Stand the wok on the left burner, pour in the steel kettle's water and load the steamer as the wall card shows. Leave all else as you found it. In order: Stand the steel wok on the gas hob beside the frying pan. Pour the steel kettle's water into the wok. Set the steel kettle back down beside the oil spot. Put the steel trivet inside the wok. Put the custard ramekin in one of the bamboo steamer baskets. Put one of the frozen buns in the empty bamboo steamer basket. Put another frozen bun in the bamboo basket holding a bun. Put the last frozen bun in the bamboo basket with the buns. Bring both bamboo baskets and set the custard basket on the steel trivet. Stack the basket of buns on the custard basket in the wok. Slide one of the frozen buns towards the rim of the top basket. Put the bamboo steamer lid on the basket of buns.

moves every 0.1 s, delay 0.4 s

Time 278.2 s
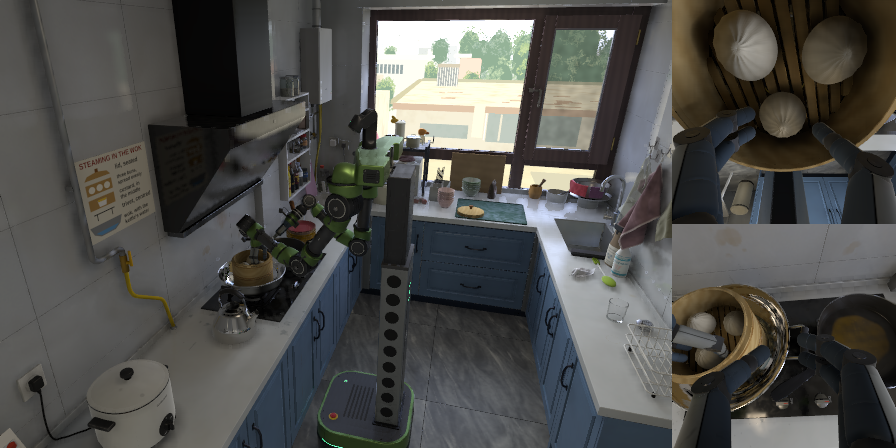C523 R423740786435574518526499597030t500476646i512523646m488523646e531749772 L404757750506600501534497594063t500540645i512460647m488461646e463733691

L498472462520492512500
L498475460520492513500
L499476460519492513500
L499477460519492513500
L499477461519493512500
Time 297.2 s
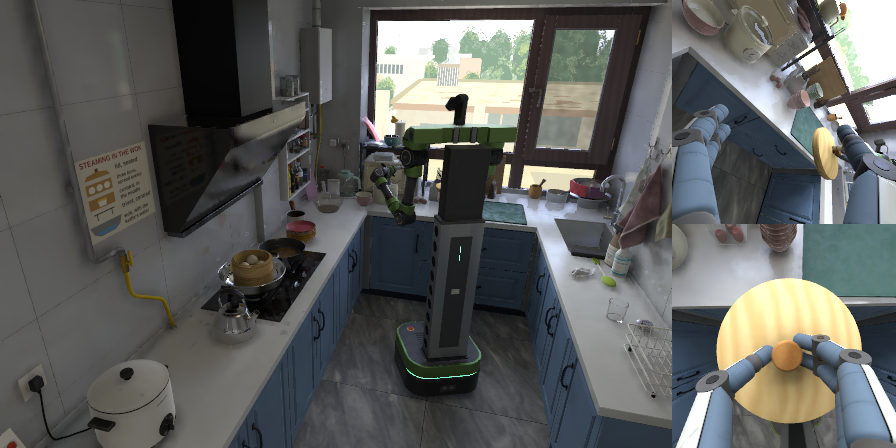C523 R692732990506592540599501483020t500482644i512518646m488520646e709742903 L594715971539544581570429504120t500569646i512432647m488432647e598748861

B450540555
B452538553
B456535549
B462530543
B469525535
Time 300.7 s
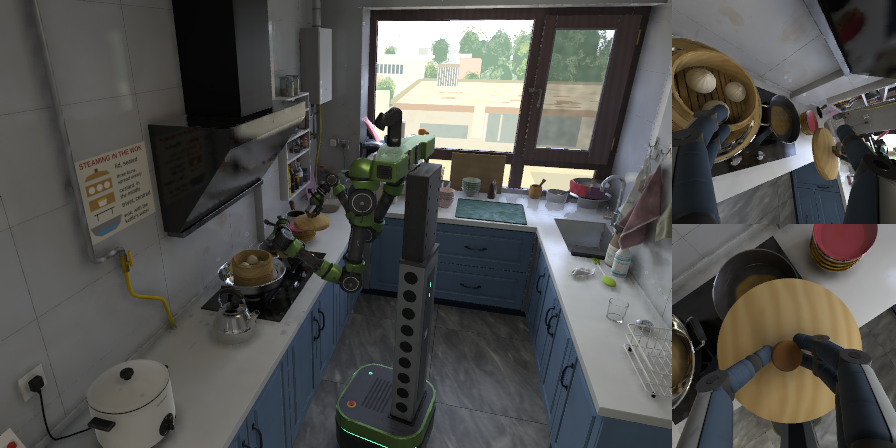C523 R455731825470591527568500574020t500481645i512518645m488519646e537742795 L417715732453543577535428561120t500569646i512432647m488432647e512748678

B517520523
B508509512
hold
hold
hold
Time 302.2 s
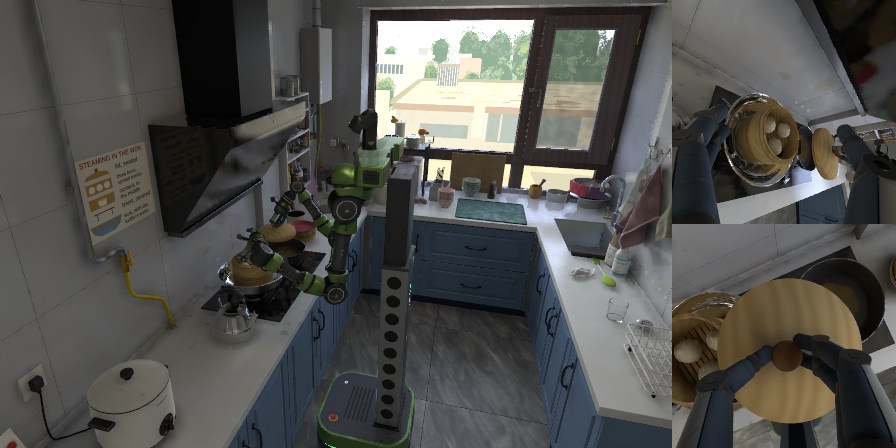C523 R420730796466591523556500583020t500481645i512518645m488519646e505742779 L397715699442543570525429565120t500569646i512432647m488432647e497748660

R492499483500498500500
R485500470500497500500
R479500461499496500500
R475501454499495500500
R473500450499495500500
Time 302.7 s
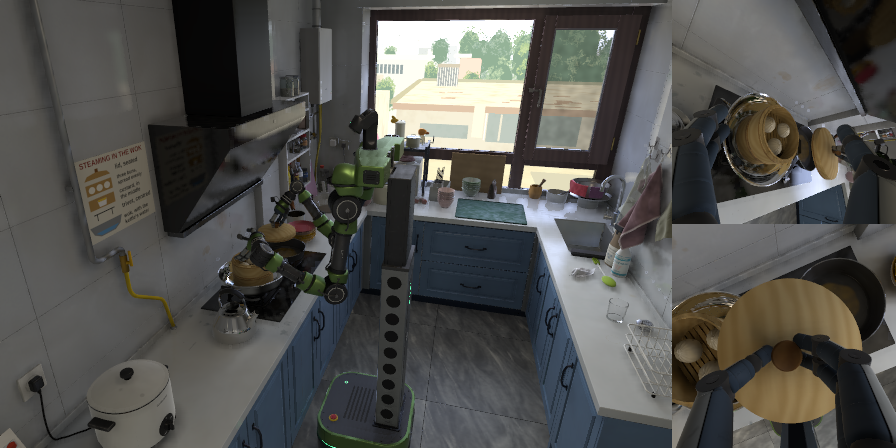C523 R419730794466591522555500583020t500481645i512518645m488519646e504742778 L397715699442543569525429565120t500569646i512432647m488432647e497748660

R472500449499494500500
R472500449499494500500
R472500450499494500500
R473501450499494500500
R475506453499495500500
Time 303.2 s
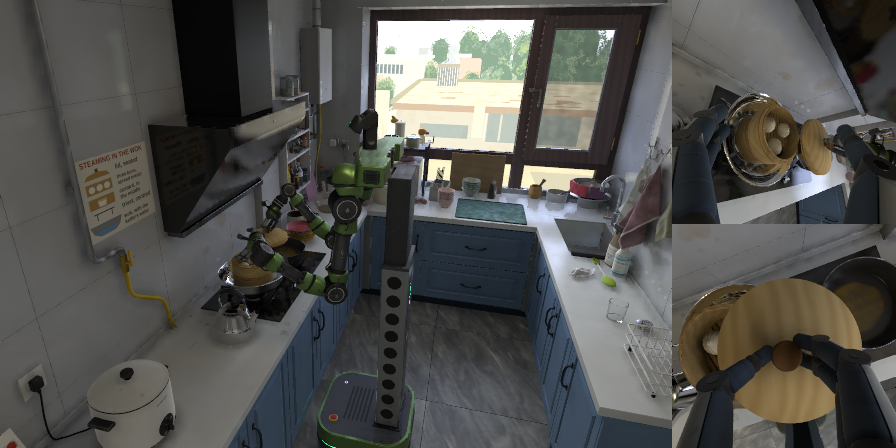C523 R408731776465592519550501587020t500481645i512518645m488519646e498740773 L397715699442543569525429565120t500569646i512432647m488432647e497748660

R478512458499495500500
R485518471
R492519484
R498514495
hold
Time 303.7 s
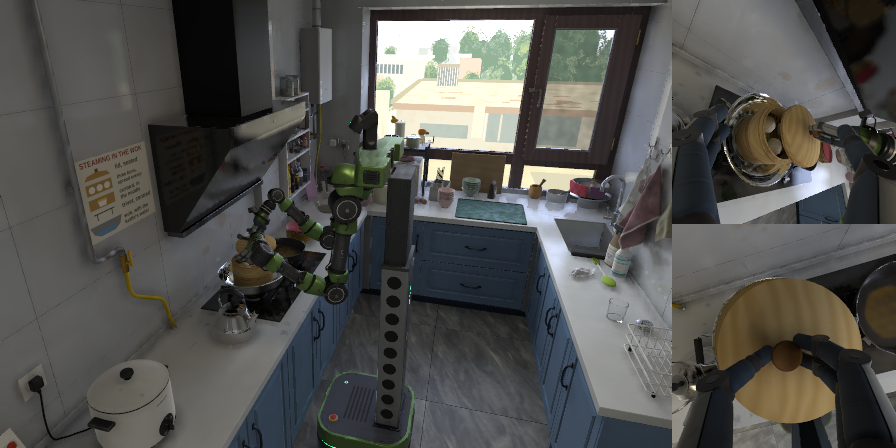C523 R396733756464592516543501590020t500481645i512518645m488519646e490736766 L397715699442543569525429565120t500569646i512432647m488432647e497748660

hold
hold
hold
R501504499
R501509499
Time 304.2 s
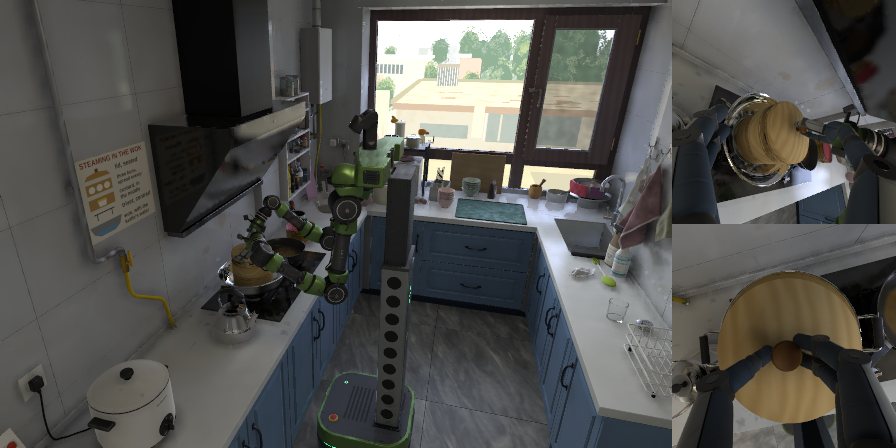C523 R393739752464592515541502591020t500481645i512518645m488519646e492737764 L397715699442543570525429565120t500569646i512432647m488432647e497748660

R501511499
R501510500
R501509500
R501508500
hold
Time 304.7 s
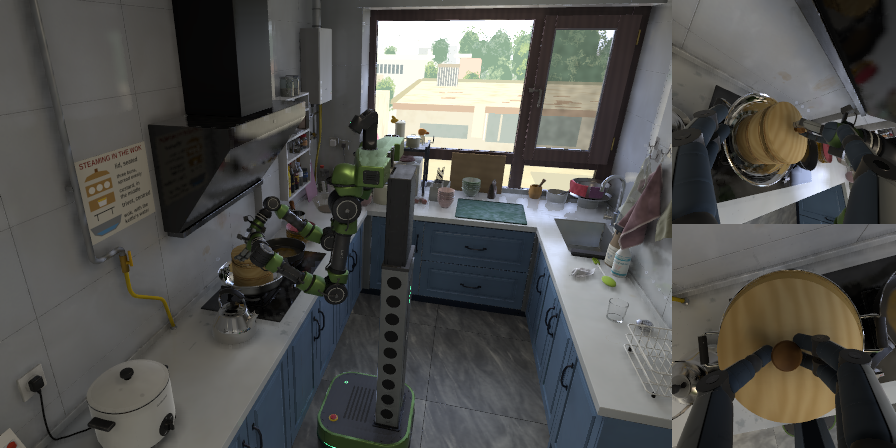C523 R393741752464592515541502591020t500481645i512518645m488519646e493738764 L397715699442543570525429565120t500569646i512432647m488432647e497748660

hold
R502501501
hold
hold
R501499500
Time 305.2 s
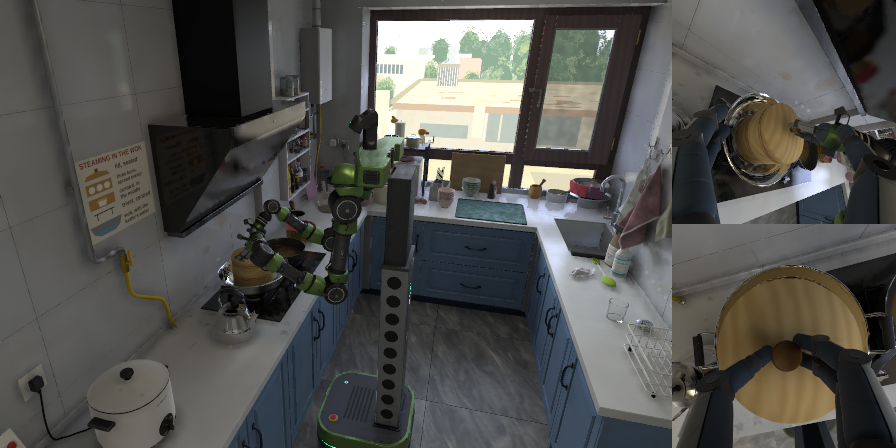C523 R393744752464592515541502591020t500481645i512518645m488519646e494738764 L397715699442543570525429565120t500569646i512432647m488432647e497748660

hold
hold
hold
hold
hold
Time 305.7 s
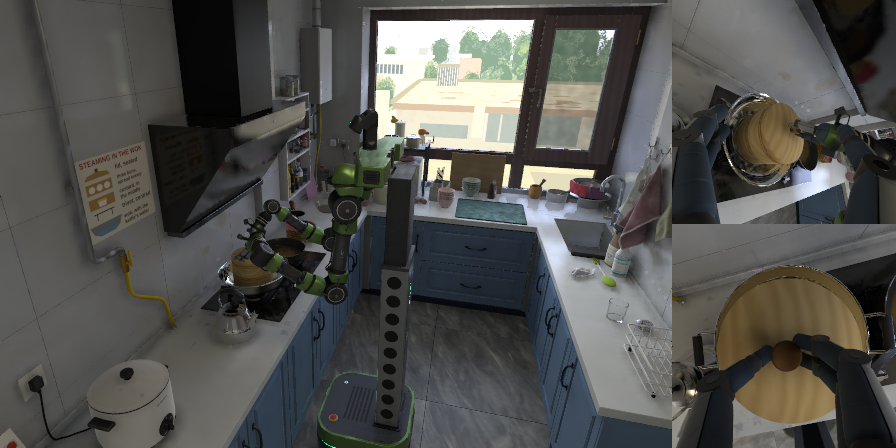C523 R393744752464592515541502591020t500481645i512518645m488519645e494738764 L397715699442543570525429565120t500569646i512432647m488432647e497748660

hold
hold
Rt500512496i500490497m500487496
Rt500503499i500497499m500496499
Rt500499500i500501500m500501500
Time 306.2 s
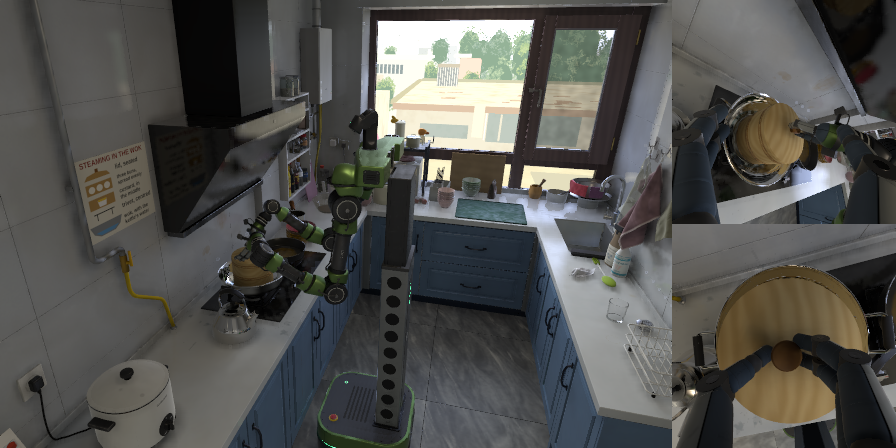C523 R393744752464592515541502591020t500481645i512518645m488519645e494738764 L397715699442543570525429565120t500569646i512432647m488432647e497748660

Rt500498500i500502500m500502500
Rt500497500i500503500m500504500
Rt500495500i500504500m500505500
Rt500486500i500515500m500515500
Rt500486500i500515500m500519500
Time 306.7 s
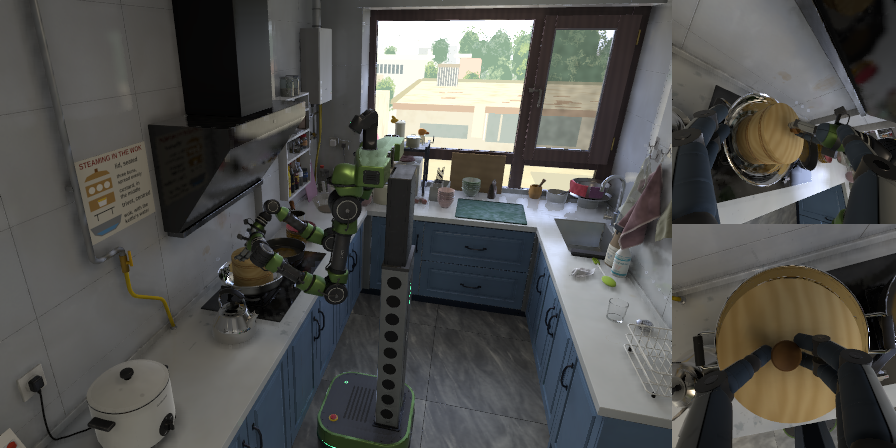C523 R393744752464592514541502591024t500479645i512520646m488520646e494738764 L397715699442543570525429565120t500569646i512432647m488432647e497748660

Rt500489500i500512500m500512500
Rm500504500
Ri500502501
Rm500499501
R502498500
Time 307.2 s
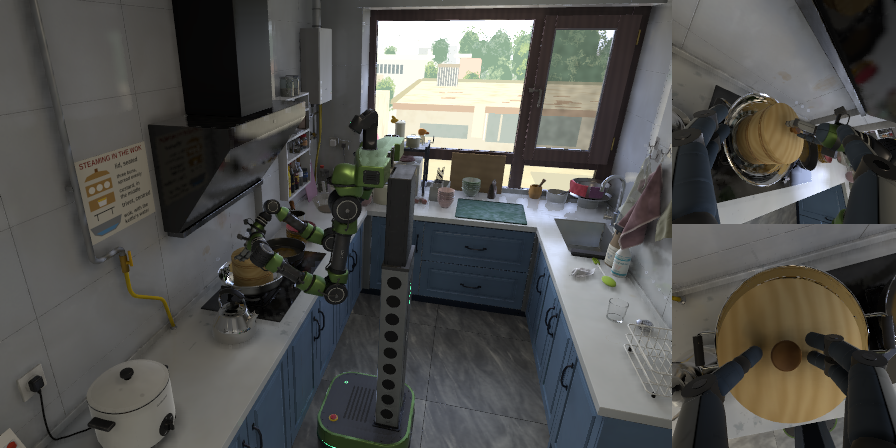C523 R393744752464592515541502591055t500464645i512535646m488537646e494738764 L397715699442543570525429565120t500569646i512432647m488432647e497748660

R505492500
R509485500
R515477506501500502500
R520473515502500504500
R526476530504500508500
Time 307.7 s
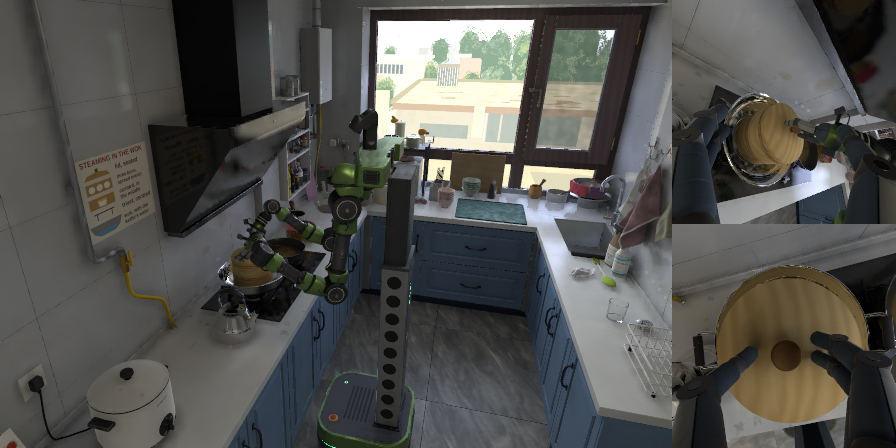C523 R393743751464592515541502591057t500462645i512537647m488537647e494738764 L397715699442543570525429565120t500569646i512432647m488432647e497748660

R530480543505500510500
R533483552506500512500
R533484555506500513500
R533484556506500513500
R533484556506500513500
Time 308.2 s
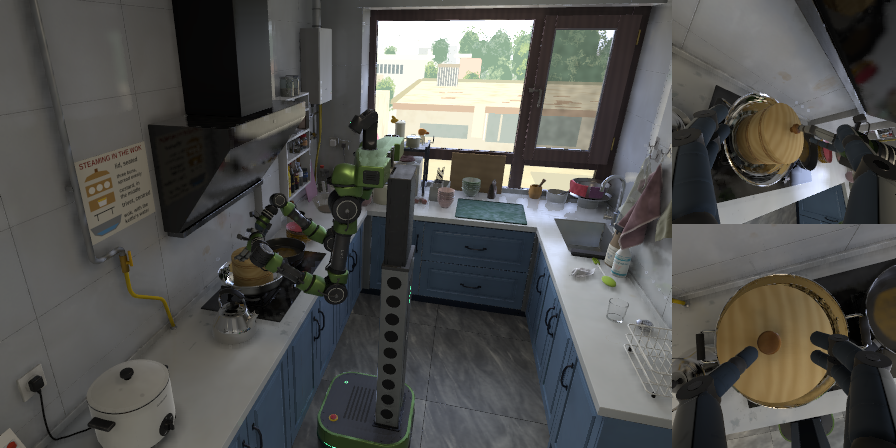C523 R401734759457589518541501591057t500462645i512537647m488537647e499741767 L397715699442543570525428565120t500569646i512432647m488432647e497748660

R533484555506500513500
R533485554507500513500
R531486552507500512500
R529487548506500511500
R523489540505500509500
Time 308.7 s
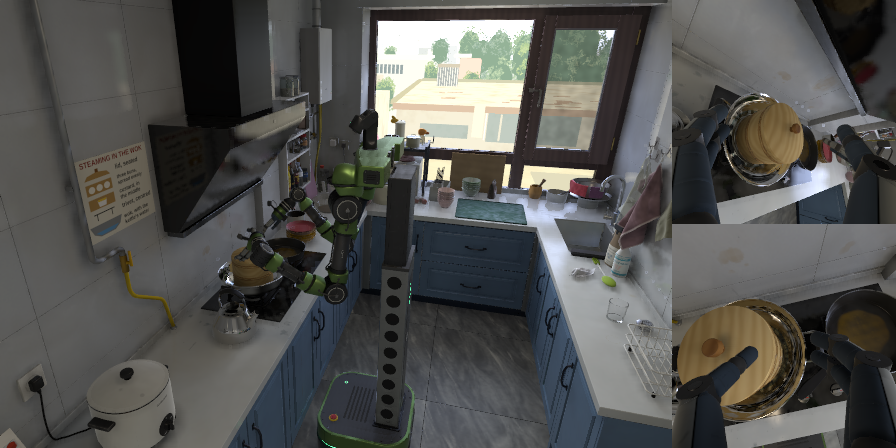C523 R415727782441577524540502592057t500462645i512537647m488537647e514746772 L397715699442543570525429565120t500569646i512432647m488432647e497748660

R517492529503501507500
R510495517502501504500
hold
hold
hold
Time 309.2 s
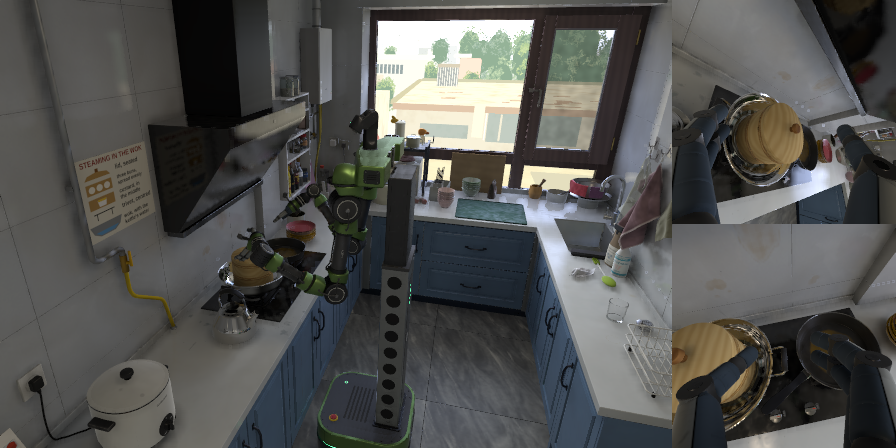C523 R426722801430565530540500592057t500462645i512537647m488537647e525748774 L397715699442543570525429565120t500569646i512432647m488432647e497748660

hold
hold
hold
hold
hold
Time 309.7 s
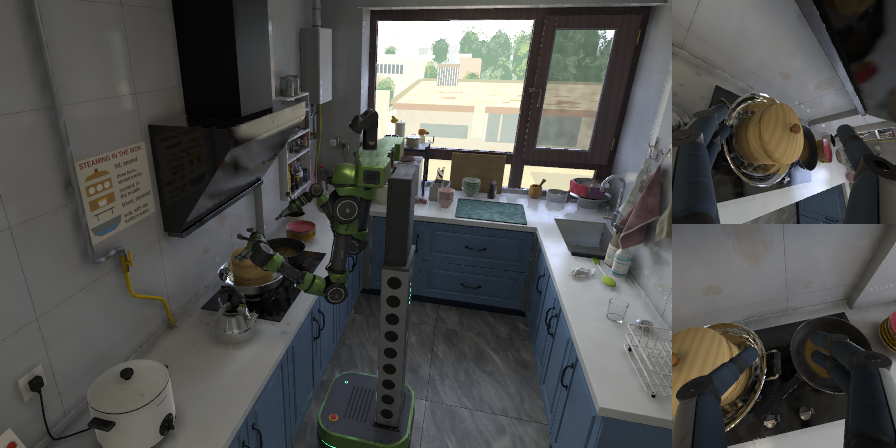C523 R426722803430564531540500592057t500462645i512537647m488537647e526748774 L397715699442543569525429565120t500569646i512432647m488432647e497748660

hold
hold
hold
hold
hold
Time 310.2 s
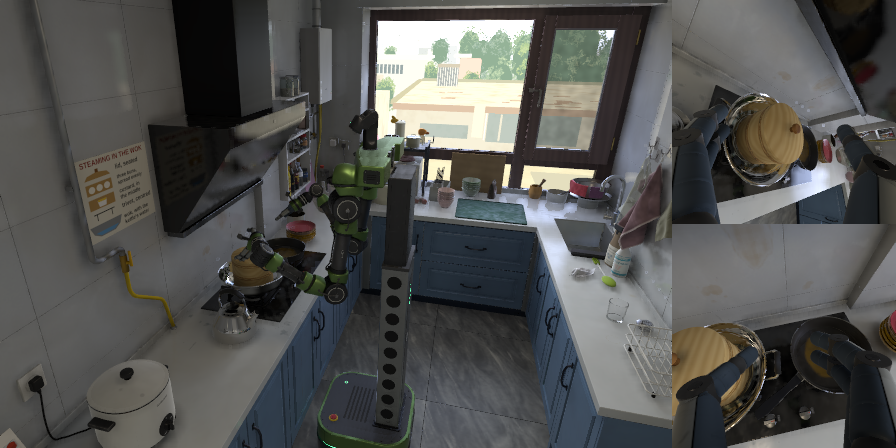C523 R426722803430564531540500591057t500462645i512537647m488537647e526748774 L397715699442543569525429565120t500569646i512432647m488432647e497748660

hold
hold
hold
hold
hold
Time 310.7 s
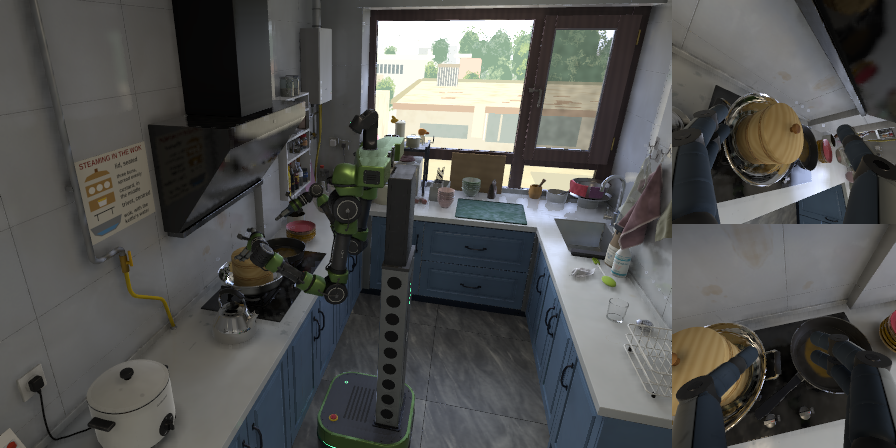C523 R426722803430564531540500591057t500462645i512537647m488537647e526748774 L397715699442543569525429565120t500569646i512432647m488432647e497748660

hold
hold
hold
hold
hold
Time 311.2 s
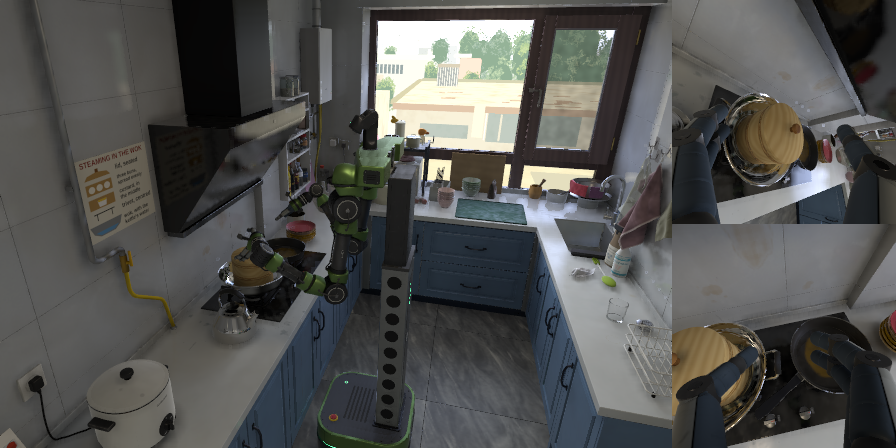C523 R426722803430564531540500591057t500462645i512537647m488537647e526748774 L397715699442543569525429565120t500569646i512432647m488432647e497748660

done
